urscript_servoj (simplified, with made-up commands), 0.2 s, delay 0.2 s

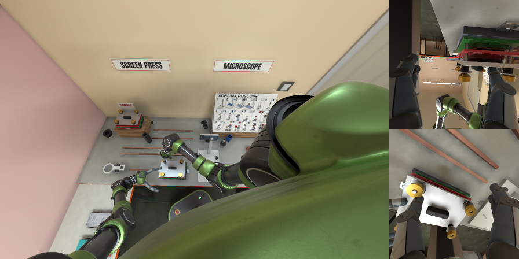R joints -20 3 83 29 -80 103, 448 -53 109, 0 -18 -98, 8 -98 18, 126, tips 0 -70 148, 12 74 147, -12 74 146. L joints 16 11 39 75 -81 123, 368 99 72, -46 -79 -40, 86 -51 2, 126, tips 0 75 145, 12 -74 147, -12 -74 147. Torso joints 830. Base. Camera 89 -35 1021, 46 -25 -85, -49 -87 0
right: servoj([-0.3544, 0.0574, 1.4512, 0.5115, -1.3908, 1.7919])
right: rq_move(0)
right: set_thumb([0.000, -0.070, 0.148])
right: set_index([0.012, 0.074, 0.147])
right: set_middle([-0.012, 0.074, 0.146])
left: servoj([0.2719, 0.1837, 0.6808, 1.3068, -1.4222, 2.1545])
left: rq_move(0)
left: set_thumb([0.000, 0.075, 0.145])
left: set_index([0.012, -0.074, 0.147])
left: set_middle([-0.012, -0.074, 0.147])
set_torso([0.830])
set_base([0.000, 0.000, 0.0000])

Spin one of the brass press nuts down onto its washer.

right: servoj([-0.3300, 0.1272, 1.3735, 0.5146, -1.3744, 1.7724])
right: set_thumb([0.000, -0.082, 0.143])
right: set_middle([-0.012, 0.074, 0.147])
left: servoj([0.2685, 0.1851, 0.6774, 1.2972, -1.4141, 2.1671])
left: rq_move(1)
left: set_index([0.012, -0.074, 0.146])
left: set_middle([-0.012, -0.074, 0.146])
set_base([0.000, 0.000, 0.0008])
